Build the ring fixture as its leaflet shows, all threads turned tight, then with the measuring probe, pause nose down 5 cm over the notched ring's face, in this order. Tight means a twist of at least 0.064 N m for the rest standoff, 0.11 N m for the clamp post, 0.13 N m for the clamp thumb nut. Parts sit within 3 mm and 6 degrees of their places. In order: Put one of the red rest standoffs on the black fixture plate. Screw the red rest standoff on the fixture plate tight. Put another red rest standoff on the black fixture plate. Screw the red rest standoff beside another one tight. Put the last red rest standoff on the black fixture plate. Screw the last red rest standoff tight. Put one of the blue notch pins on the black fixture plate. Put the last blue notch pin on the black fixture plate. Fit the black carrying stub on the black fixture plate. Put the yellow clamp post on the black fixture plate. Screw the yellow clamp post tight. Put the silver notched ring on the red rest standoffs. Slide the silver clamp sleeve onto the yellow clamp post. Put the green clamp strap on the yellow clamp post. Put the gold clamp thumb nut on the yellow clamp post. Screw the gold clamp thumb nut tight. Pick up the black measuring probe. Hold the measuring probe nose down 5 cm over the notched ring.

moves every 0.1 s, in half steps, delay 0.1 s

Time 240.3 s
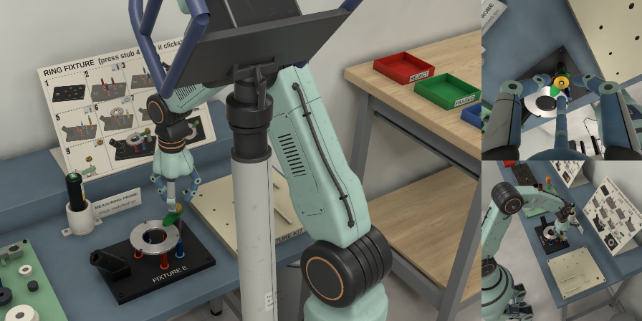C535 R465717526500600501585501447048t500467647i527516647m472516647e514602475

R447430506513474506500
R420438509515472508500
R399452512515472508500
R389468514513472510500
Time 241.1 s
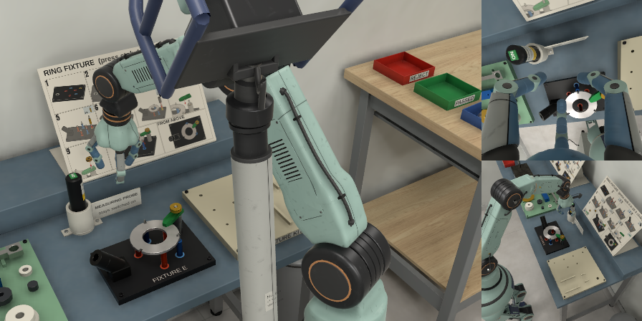C535 R426699532484597517598518487056t500464647i531518646m469518646e500608474

R403500514510474514500
R432504510506482511500
R461506506505490507500
R481504503503496505500
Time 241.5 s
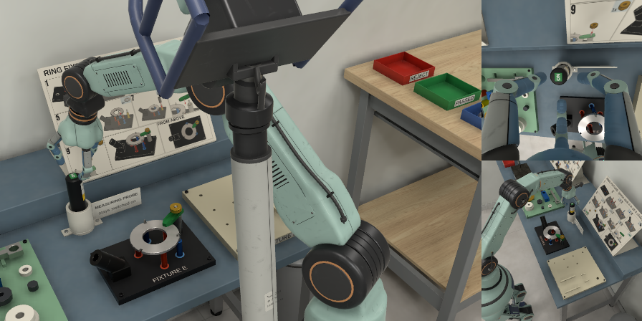C535 R407699534474595520597525504056t500464647i531518646m469518646e493615477

hold
hold
hold
hold
R500510500
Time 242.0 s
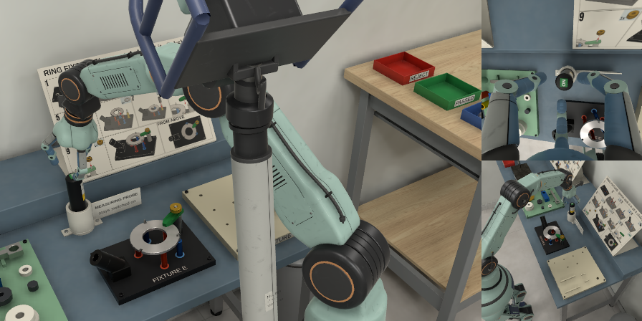C535 R406699535473594520596527506056t500464647i531518646m469518646e493615477

R500520500
R500536502
R500548502500500502500
R500550502
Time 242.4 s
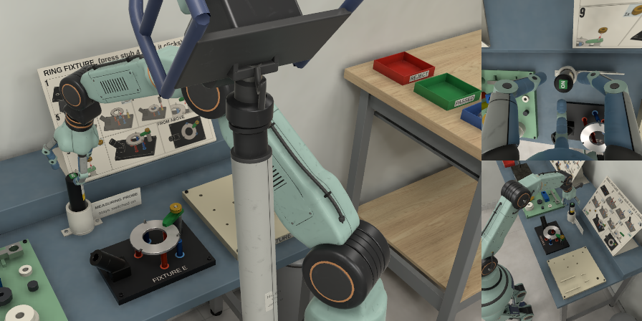C535 R406704535473594520596527506056t500464647i531518646m469518646e492617477

R500546500
R500534500
R500522500
hold
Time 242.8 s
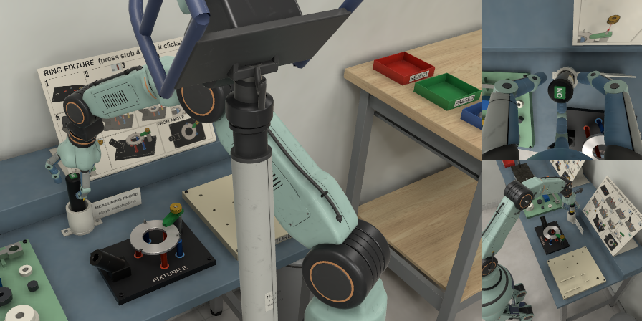C535 R406714535472594520596528506056t500464647i531518646m469518646e490620479

R502504500
hold
R500500500
hold
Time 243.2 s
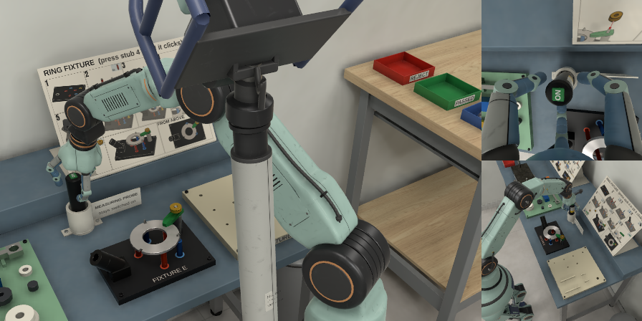C535 R406715535472594520596528506056t500464647i531518646m469518646e490620479

hold
Rt500506500i496497500m504498500
hold
Rt500506499m504498500
Rt500506500i496498500m504498500
Rt500505500i496498500m504498500
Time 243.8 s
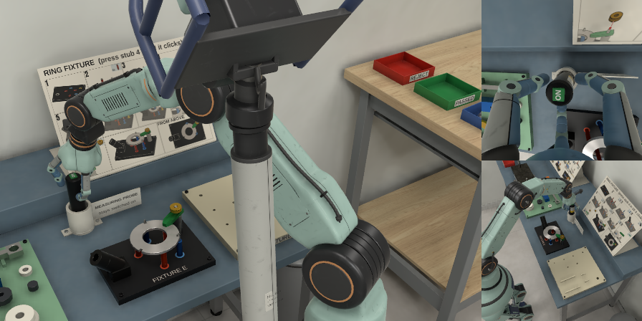C535 R406715535472594520596528506046t500470647i527516646m473516646e490620479

Rt500505500i496498500m504498500
Rt500505500i496498500m504498500
Rt500501500i496498500m504497500
Ri496498500m499500500
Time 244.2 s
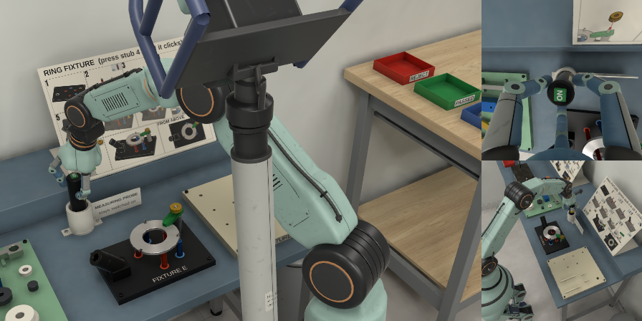C535 R406715535472594520596528506037t500476647i523513647m476514647e490620479

Rt500507497i493496497m507496497
Rt500514494i487492493m515492493
Rm516491493
R500496500i487492494
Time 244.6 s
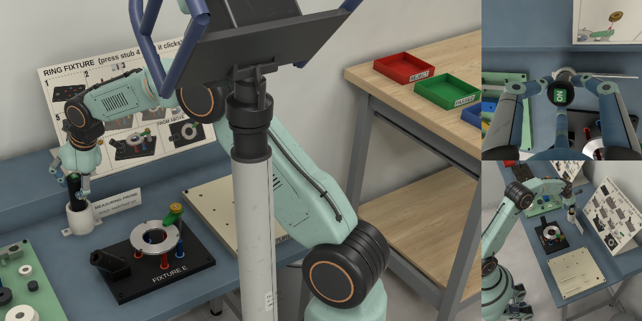C535 R406715535472594520596527506034t500477646i521513646m477514646e490620479

R500486500t500511496
R500470500m514491494
R500452500
R500436498t500512495i485491493m516490493
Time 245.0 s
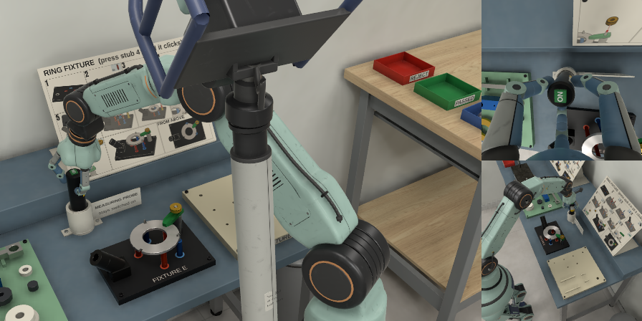C535 R406709535472594520596528506033t500478646i521513646m477514646e491618478

R502424498t500514494i483490492m518489491
R509416495t500515493i481489490m520488490
R535426479
R566438463500502500500
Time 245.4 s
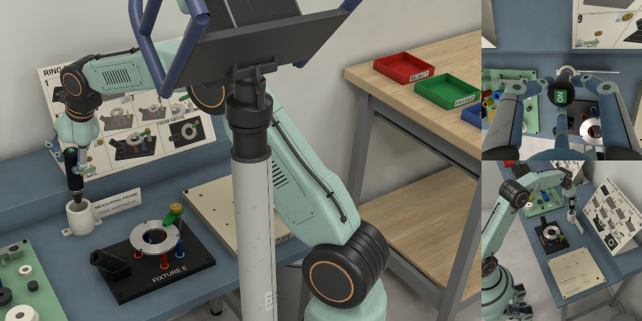C535 R409692533472594520596528506033t500478646i521513646m477514646e497611474

R588456450500504500500
R595472445
R597486445498502498500
R597492445498504498500
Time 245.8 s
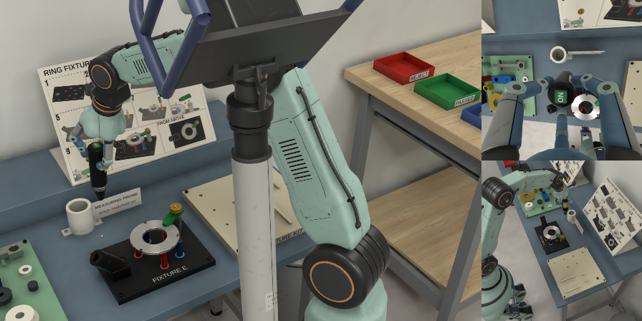C535 R429686522472594521596528504033t500478646i521513646m477514646e515597464

R590496450
R579498457500504498500
R553502471
R531504482
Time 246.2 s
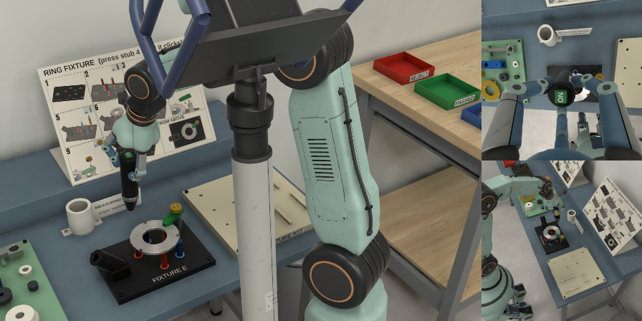C535 R445685512472593522596528501033t500478646i521513646m477514646e528590455

hold
R502500498
hold
hold
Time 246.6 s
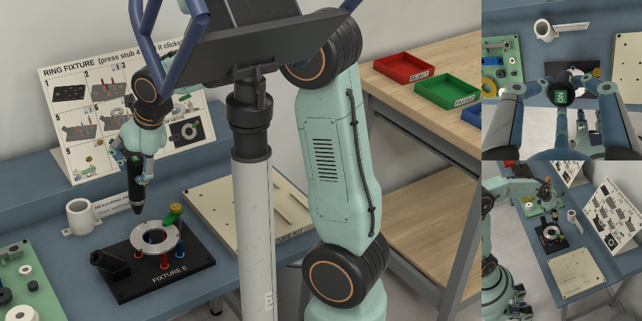C535 R447686511473594522596527501033t500478646i521513646m477514646e530590454

hold
hold
hold
hold
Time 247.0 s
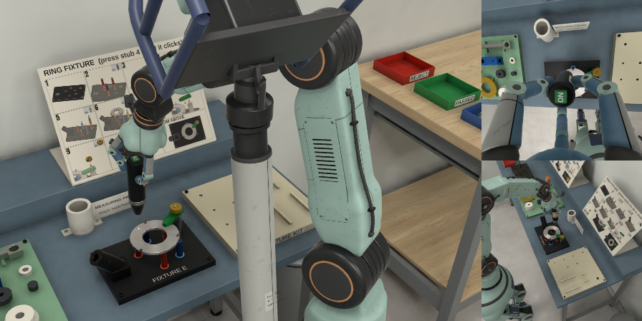C535 R447686511473594522596527501033t500478646i521513646m477514646e529590455

hold
hold
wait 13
R509498495498500498500
R518498490
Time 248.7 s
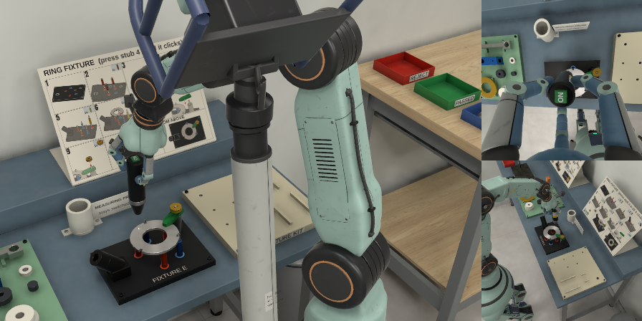C535 R447686511474594521596527501033t500478646i521513646m477514646e530590454

R527498484499500496500
R531498480499500496500
R527498484499500496500
R520498489499500496500
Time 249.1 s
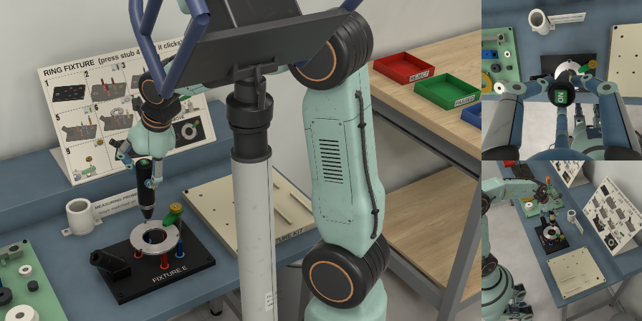C535 R453686507476595521597524501033t500478646i521513646m477514646e534589452

R511498494
R505498497498500498500
Rt500514494m521488489
hold
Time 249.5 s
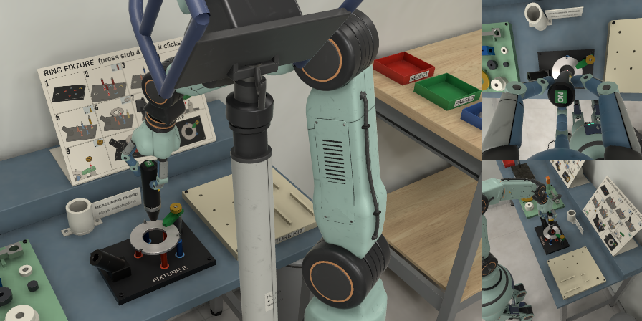C535 R455685506478595520597523501033t500478646i521513646m477514646e535588451

hold
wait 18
R493490505
R480484511
R454484524
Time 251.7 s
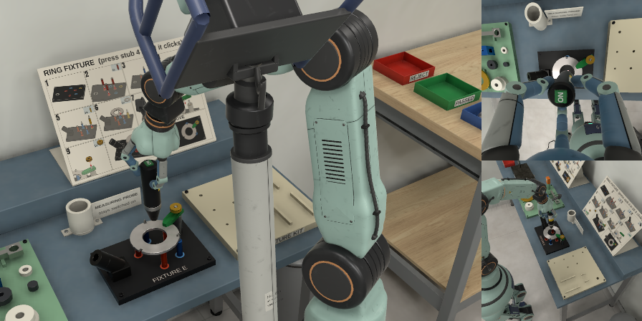C535 R454684507478595520597523501033t500478646i521513646m478514646e533589452

R432490539500498500500
R412496550
R403500555500498502500t499513495i480490490m520487489
R401506554502496502500
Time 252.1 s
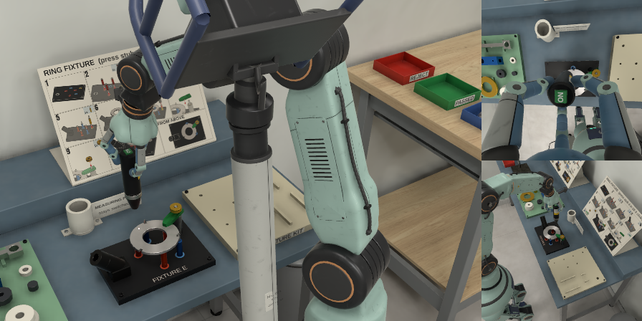C535 R438683516478596519598522501033t500478646i521513646m478514646e518595462

R403508553
R403514555502498500500
R405524553500498502500
R419536545502496502500
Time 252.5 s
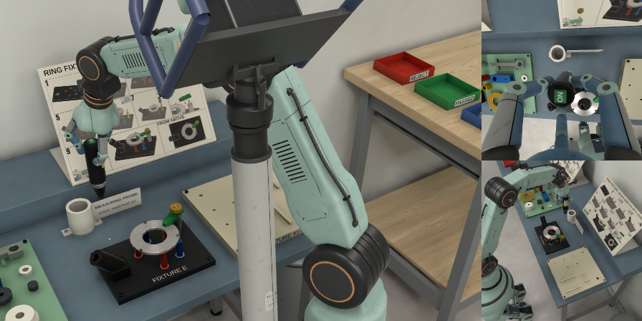C535 R416685528478596519598522503033t500478646i521513646m477513646e499608472

R439542533
R465538519502498502500
R487528508
R498512502
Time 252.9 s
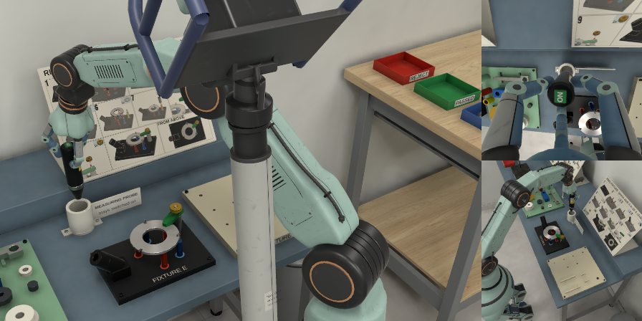C535 R405694535477596518597522505033t500478646i521513646m477513646e491617477

hold
R500500500
Rt499514494i481489490m522489489
hold
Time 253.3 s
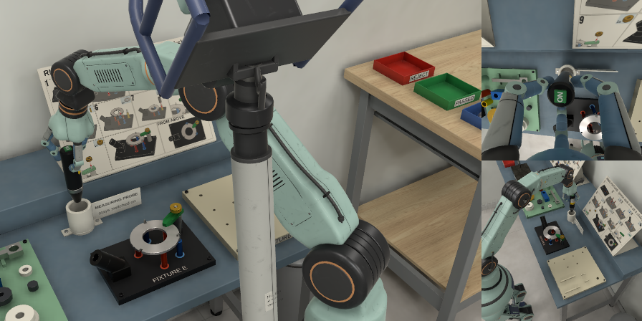C535 R405695535477595519597523505033t500478646i521513646m477513646e491617477

hold
R502500500498500502500
R502504500
R502508500498500502500
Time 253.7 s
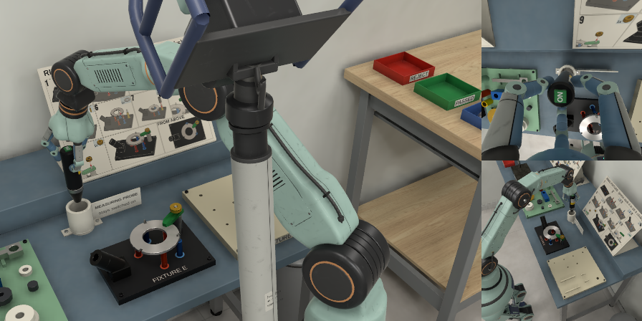C535 R405696535476595518597524505033t500478646i521512646m477514646e491617477

R502510500
R500512500
R500516500
R500526500
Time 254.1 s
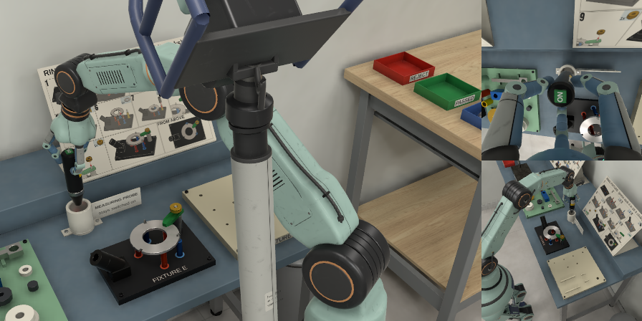C535 R405698535475595517597524505033t500478646i521512646m477514646e491618478

R500534500
R500540500
R502542500
R502542500
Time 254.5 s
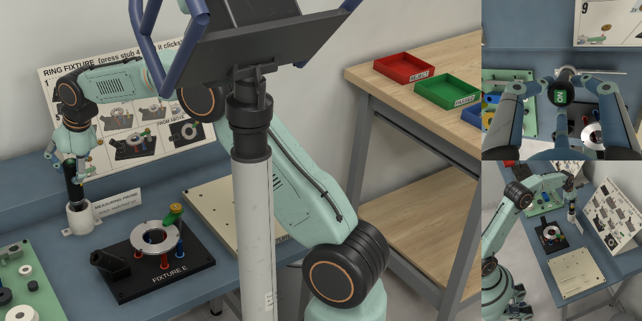C535 R405707535475595517597524505033t500478646i521512646m477514646e489620479

R502540498
R500528498
R500516500
R500508500
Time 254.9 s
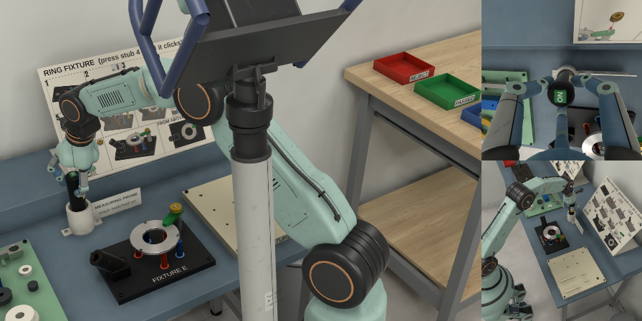C535 R405714535475595517597524505033t500478646i521512646m477514646e488622480

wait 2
Rt500507498i490495496m511494496
Rt500501500i499500500m501500500
Rt500498500i502501500m498501500
Rt500496500i503502500m497502500
Rt500488500i509505500m491505500
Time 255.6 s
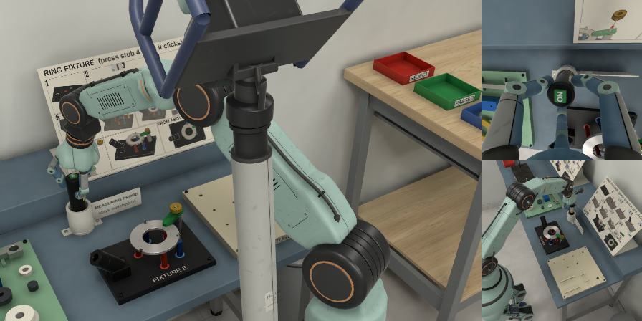C535 R405715535475595517597524505037t500476647i523513646m476515646e488622480

Rt500488500i509505500m490505500
Rt500492500i506503500m495503500
Rm499500500
R500494500
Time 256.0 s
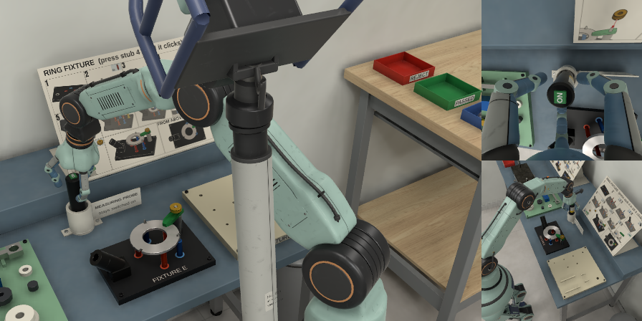C535 R405715535475595517597524505057t500464647i531518646m468519646e488622480

R500484500m501499500
R500464500
R502442498
R511428494
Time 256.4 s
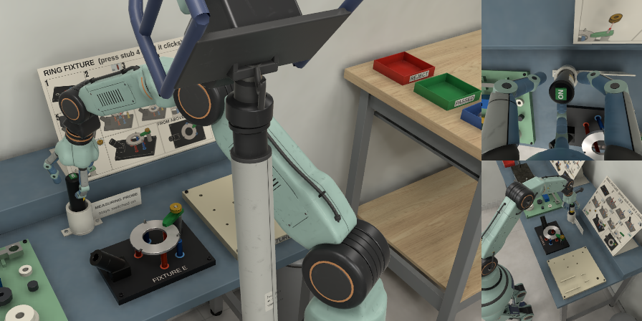C535 R405709535475595517597524505056t500464647i531518646m469518646e490620479

R525424481
R541434470
R556448460
R563460457
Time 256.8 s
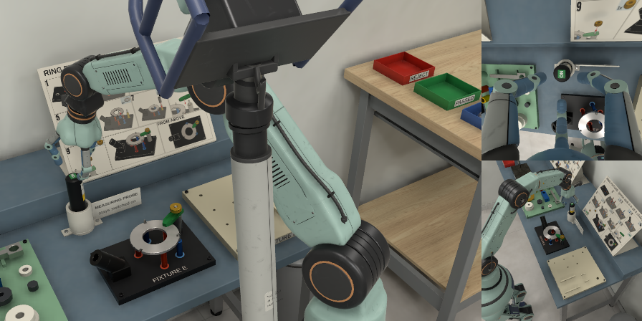C535 R412694530475595518597525505056t500464647i531518646m469518646e500608473

R561468456
R550478463
R534486477
R518494488
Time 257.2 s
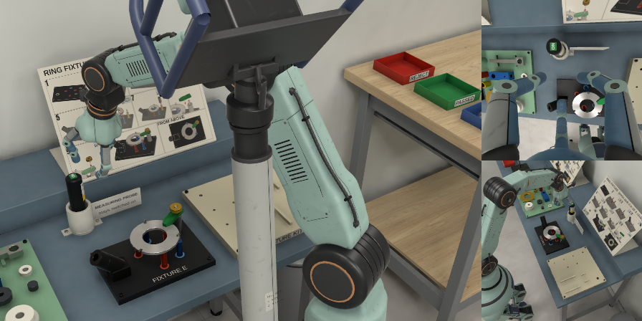C535 R424688521475595518597525505056t500464647i531518646m469518646e510599466

hold
hold
hold
R500500500
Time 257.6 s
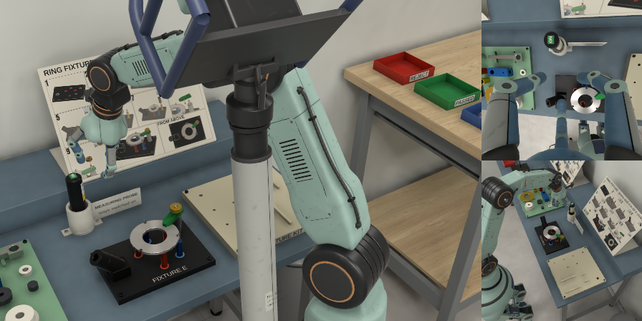C535 R426688520475595517597524505056t500464647i531518646m469518646e510599466

hold
hold
hold
hold
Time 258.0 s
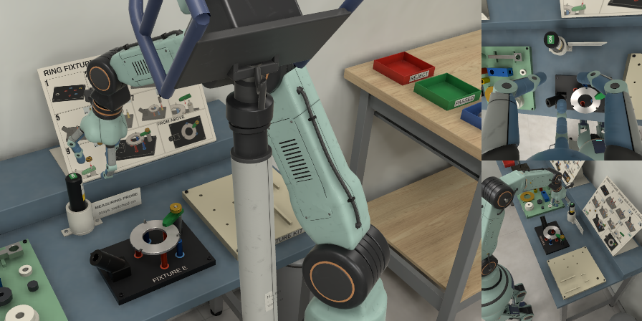C535 R426688520475595517597524505056t500464647i531518646m469518646e511599466

hold
hold
hold
hold
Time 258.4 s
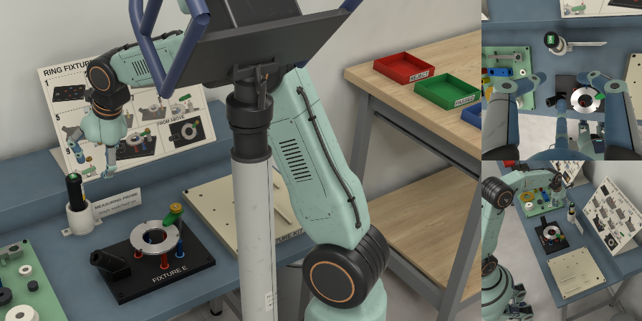C535 R426688520475595517597524505056t500464647i531518646m469518646e510599466

done
